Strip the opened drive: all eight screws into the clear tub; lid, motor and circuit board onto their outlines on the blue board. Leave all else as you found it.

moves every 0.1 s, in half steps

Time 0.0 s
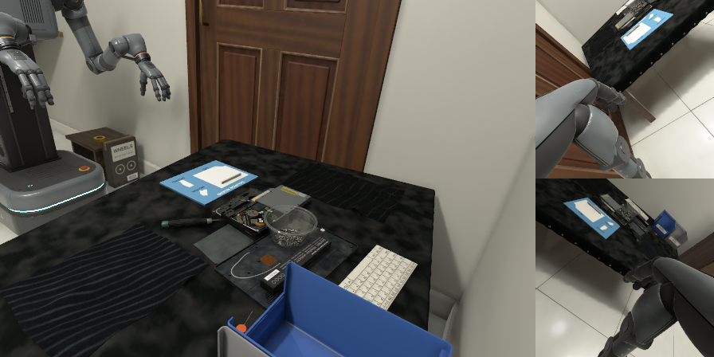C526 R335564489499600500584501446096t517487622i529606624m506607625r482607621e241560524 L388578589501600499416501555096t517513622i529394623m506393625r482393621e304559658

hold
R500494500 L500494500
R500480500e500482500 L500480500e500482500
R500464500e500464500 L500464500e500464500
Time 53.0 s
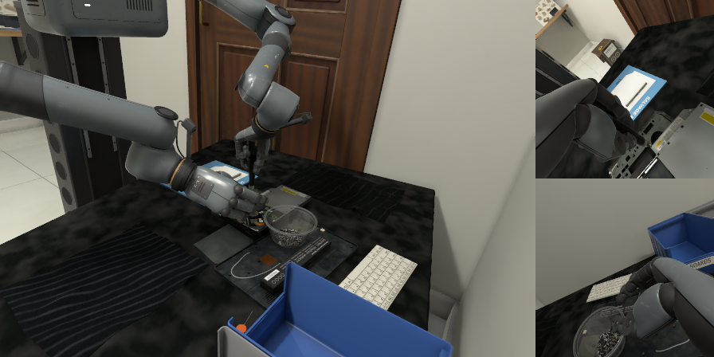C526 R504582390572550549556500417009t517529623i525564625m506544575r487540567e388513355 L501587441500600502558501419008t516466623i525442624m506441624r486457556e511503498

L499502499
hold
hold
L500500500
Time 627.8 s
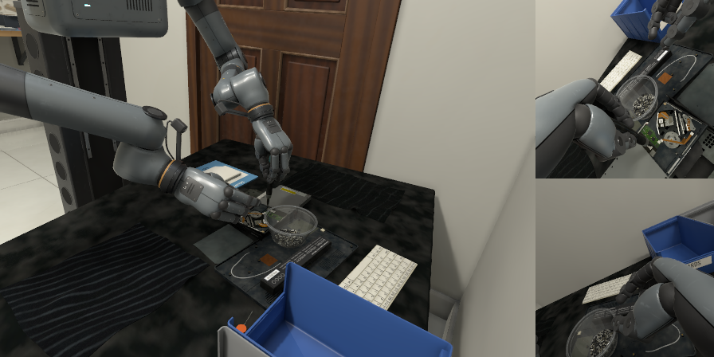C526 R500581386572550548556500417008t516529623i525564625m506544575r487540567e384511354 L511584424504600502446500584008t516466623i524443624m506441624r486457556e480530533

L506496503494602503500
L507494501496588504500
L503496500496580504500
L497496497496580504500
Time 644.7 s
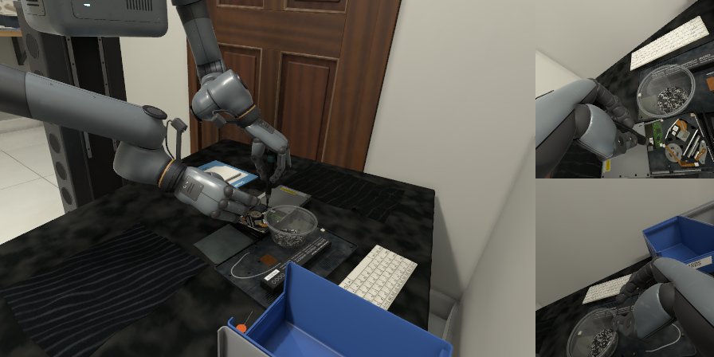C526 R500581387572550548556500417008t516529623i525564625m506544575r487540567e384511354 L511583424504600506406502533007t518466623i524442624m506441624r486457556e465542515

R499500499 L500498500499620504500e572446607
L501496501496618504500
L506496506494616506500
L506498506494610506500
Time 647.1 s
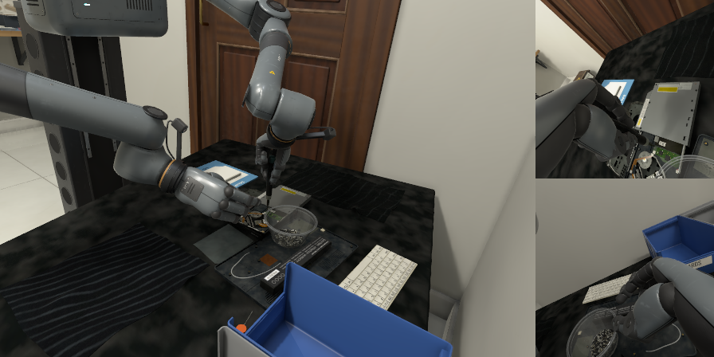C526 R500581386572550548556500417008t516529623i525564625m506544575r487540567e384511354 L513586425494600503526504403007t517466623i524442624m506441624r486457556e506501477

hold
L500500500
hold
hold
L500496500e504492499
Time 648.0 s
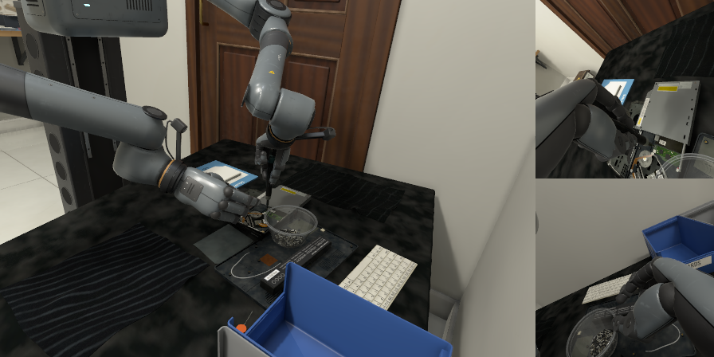C526 R500581386572550548556500417008t516529623i525564625m506544575r487540567e384511354 L512586425493600503525504403007t517466623i524443624m506441624r486457556e507500477

hold
hold
L500502500
L500504500
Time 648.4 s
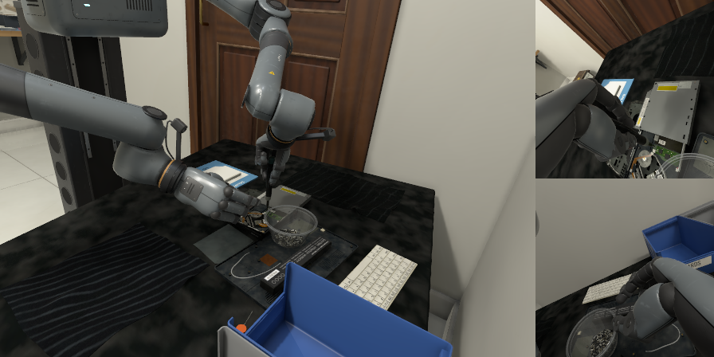C526 R500581386572550548556500417008t516529623i525564625m506544575r487540567e384511354 L513586425493600503525504403007t516466623i524443624m506441624r486457556e506500476

hold
hold
L501504501500498500500
L500502503500480500500
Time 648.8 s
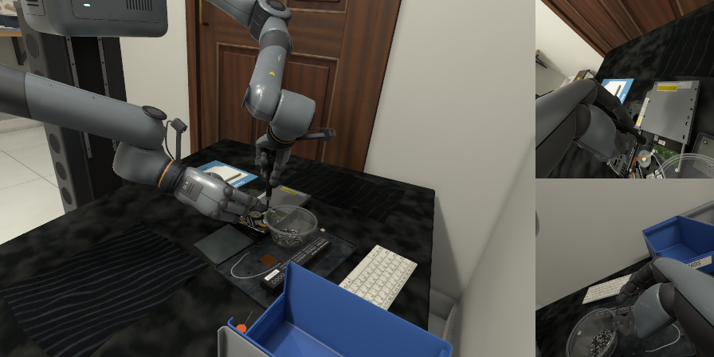C526 R500581386572550548556500417008t516529623i525564625m506544575r487540567e384511354 L513586425493600503528504404007t516466623i524443624m506441624r486457556e506500476

L499502504500460500500
L499502504500438500500
L499502504500422500500
L499502504499416501500
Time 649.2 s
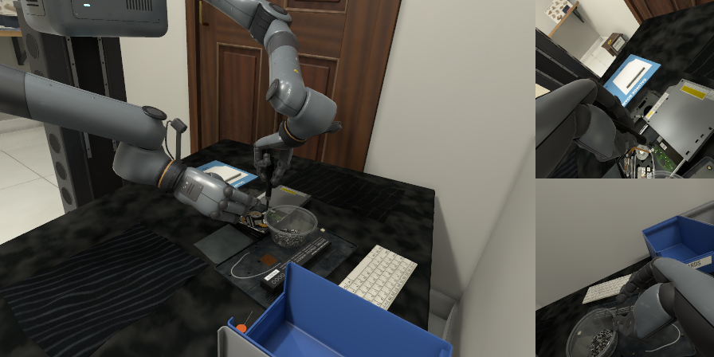C526 R500581386572550548556500417008t516529623i525564625m506544575r487540567e384511354 L512586425493600499570504428007t516466623i524443624m506441624r486457556e507502481

L499502504499416501500e515504554
L497502503500418500500
L497502503500420500500
L497502503500418500500
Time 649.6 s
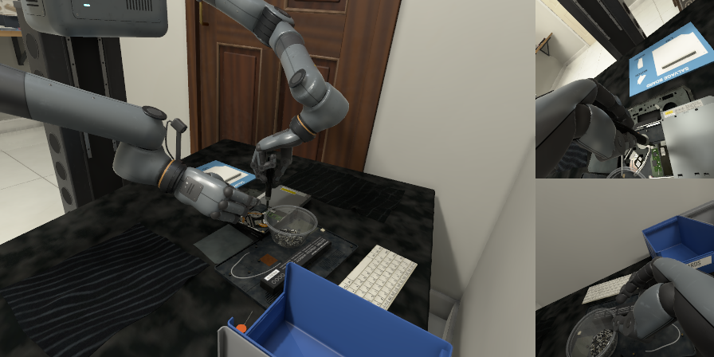C526 R500581386572550548556500417008t516529623i525564625m506544575r487540567e384511354 L512586426496600495598503482007t516466623i524443624m506441624r486457556e510504494

L496502501500420500500
L494502503499420501500e501500582
L496502501499418501500
L494502500500418500500
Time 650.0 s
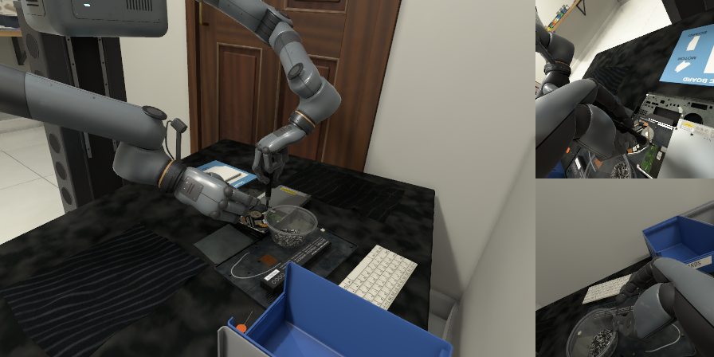C526 R500581386572550548556500417008t516529623i525564625m506544575r487540567e384511354 L511586426499600493594503534007t516466623i524443624m506441624r486457556e510504511

L493502499500420500500
L494502497499420499500
L496502499499424499500
L496502499499432499500
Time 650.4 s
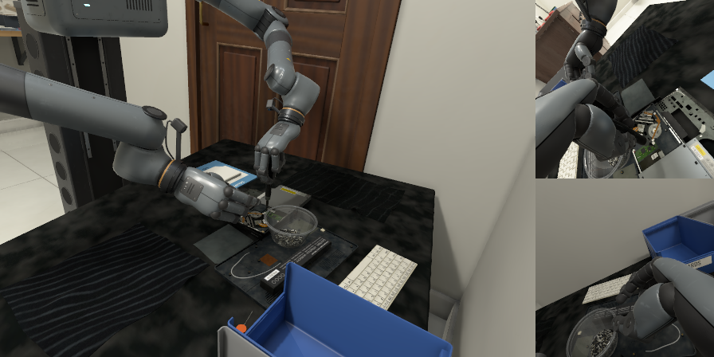C526 R500581386572550548556500417008t516529623i525564625m506544575r487540567e384511354 L510586425503600494558503581007t516466623i524443624m506441624r486457556e507503526

L499502499499440499500
L500502500499442499500
L500502500500444500500
L500500500500438500500
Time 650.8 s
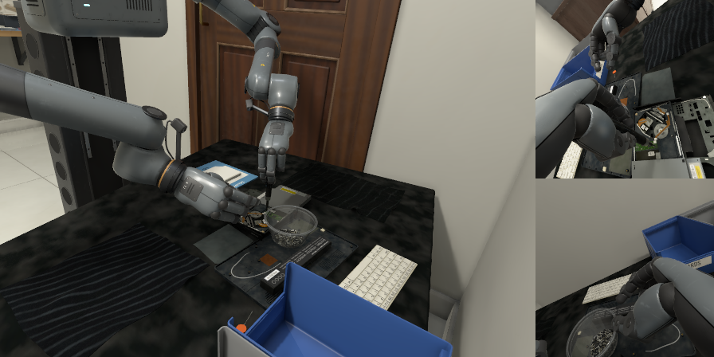C526 R500581386572550548556500417008t516529623i525564625m506544575r487540567e384511354 L510586425505600496518503598007t516466623i524443624m506441624r486457556e502507533

L501502499499430499500
L500502500500424497500
L501500501500420497500
L500502497500418497500
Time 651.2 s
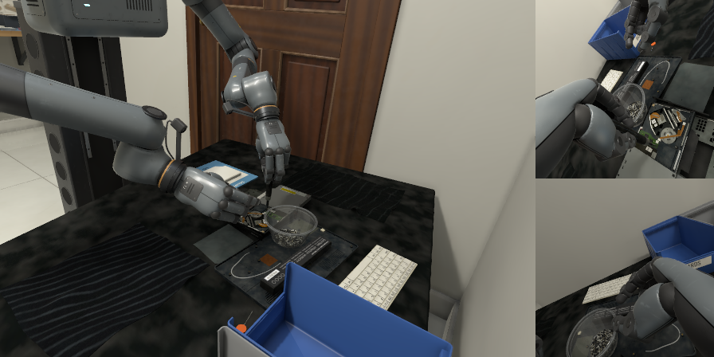C526 R500581386572550548556500417008t516529623i525564625m506544575r487540567e384511354 L511585424506600499457504590007t516466623i524443624m506441624r486457556e485524536

L499502496501418496500
L499502496503418497500
L500500497501420499500
L501496499501434499500
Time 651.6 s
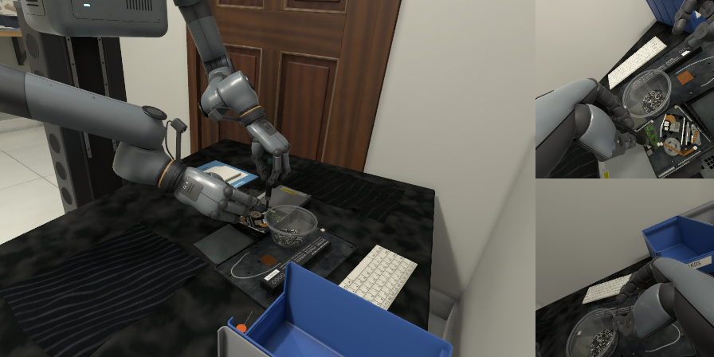C526 R500581386572550548556500417008t516529623i525564625m506544575r487540567e384511354 L511585424505600503414503551007t516466623i524443624m506441624r486457556e468538525

L501488499503450497500
L500484500503472497500t506465483m500519489
L500482500
L501488501
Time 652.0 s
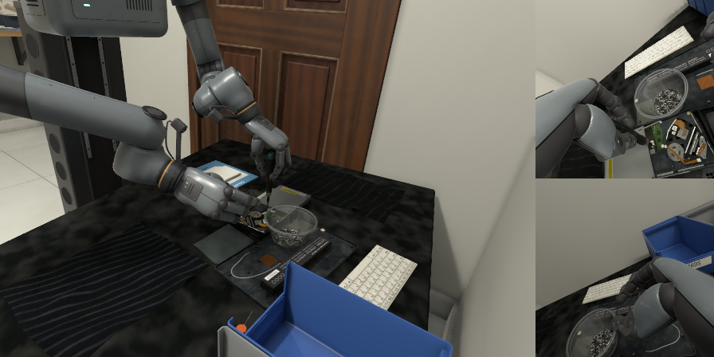C526 R500581386572550548556500417008t516529623i525564625m506544575r487540567e384511354 L511581424506600505406504535007t516466623i524443624m506441624r486457556e464542518

hold
L500500500500500500500
hold
hold
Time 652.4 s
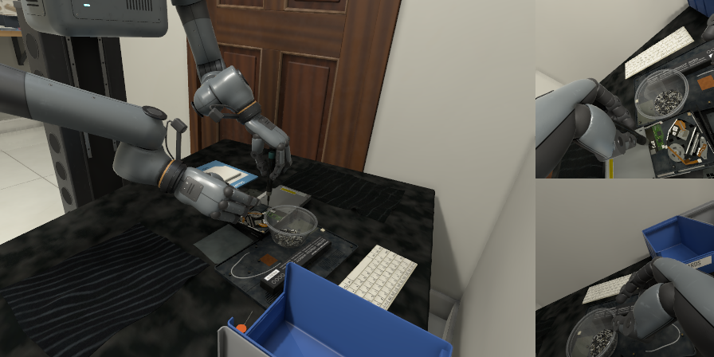C526 R500581386572550548556500417008t516529623i525564625m506544575r487540567e384511354 L511581424506600505406504535007t516466623i524443624m506441624r486457556e464541518

hold
L499500501501546501500
L496500501501590504500e559458580
L499500504499606504500
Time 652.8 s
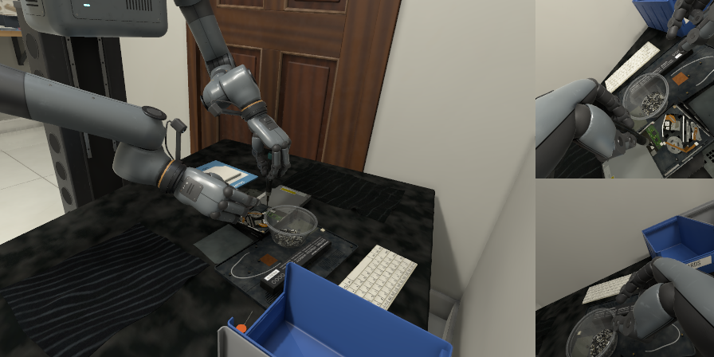C526 R500581386572550548556500417008t516529623i525564625m506544575r487540567e384511354 L511582424506600504423502563007t516466623i524443624m506441624r486457556e470537527

L504500504499606504500
L507500504499602504500e609402546
L510498504499598504500e615390520
L507498501497592506500
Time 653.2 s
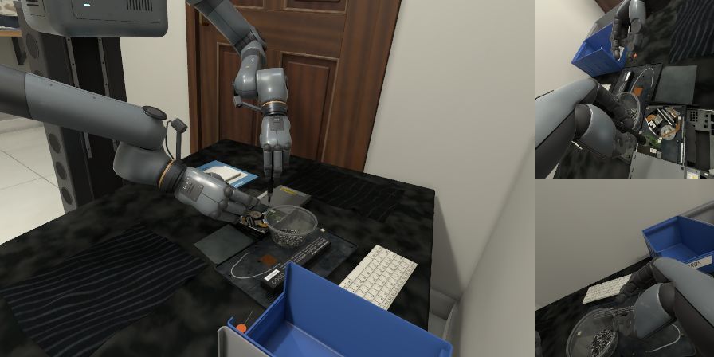C526 R500581386572550548556500417008t516529623i525564625m506544575r487540567e384511354 L511583425505600499497501600007t516466623i524443624m506441624r486457556e492518536

L500496497496590504500
L496498496497586503500
L497498497499586504500e542468443
L497498500497590506500
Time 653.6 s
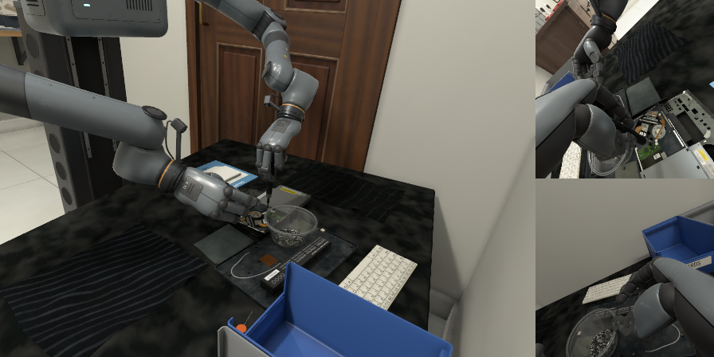C526 R500581386572550548556500417008t516529623i525564625m506544575r487540567e384511354 L511583424503600496551502586007t516466623i524443624m506441624r486457556e506504527

L501498501497598506500
L507500504496606504500
L506500503496610504500
L504500501499608504500
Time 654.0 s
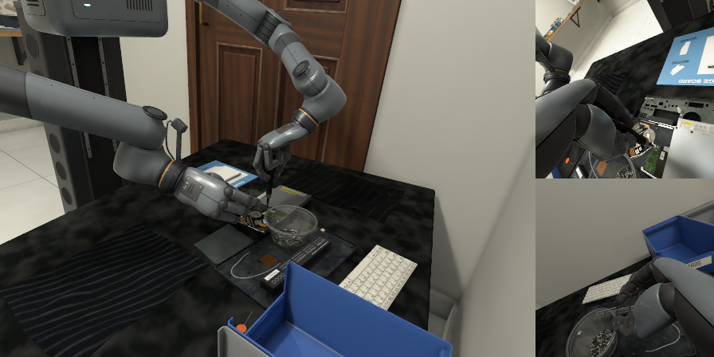C526 R500581386572550548556500417008t516529623i525564625m506544575r487540567e384511354 L512584425496600494599505516007t516466623i524443624m506441624r486457556e509506509

L504500499500608503500e502490384
L506500497499608501500
L504500499499608501500
L501502499497606500500
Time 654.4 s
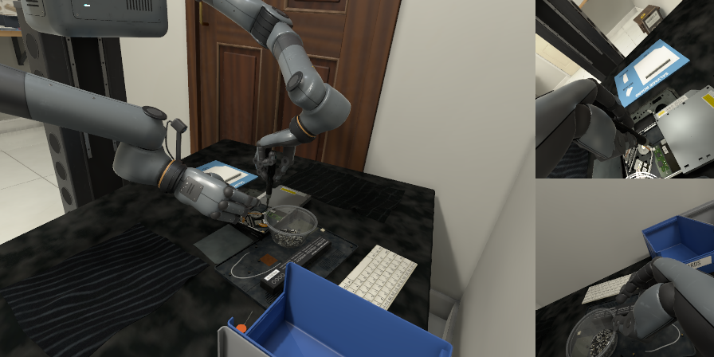C526 R500581386572550548556500417008t516529623i525564625m506544575r487540567e384511354 L513585425491600498580506440007t516466623i524443624m506441624r486457556e508504486

L500502497499608499500e487486442
L500502497499600499500e497472455
L499502496499572499500e503470472
L499502499500542497500
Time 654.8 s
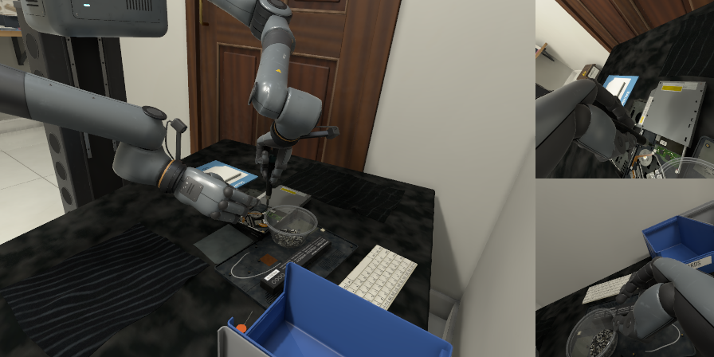C526 R500581386572550548556500417008t516529623i525564625m506544575r487540567e384511354 L513585425492600502529504404007t516466623i524443624m506441624r486457556e507500477

L499502501500518497500
L499502501
L500502500
hold
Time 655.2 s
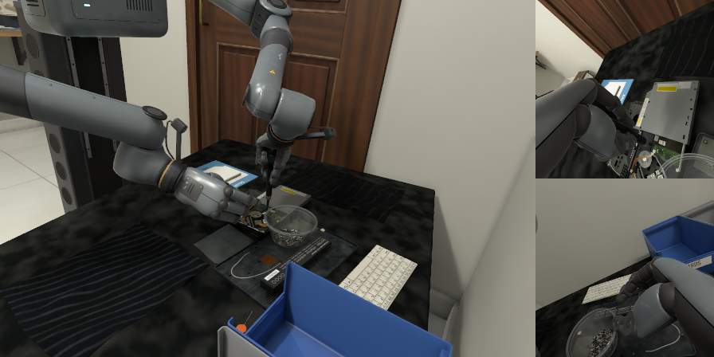C526 R500581386572550548556500417008t516529623i525564625m506544575r487540567e384511354 L513586425493600502525504403007t516466623i524443624m506441624r486457556e507499476

hold
L499496501
L499494501
L499498501
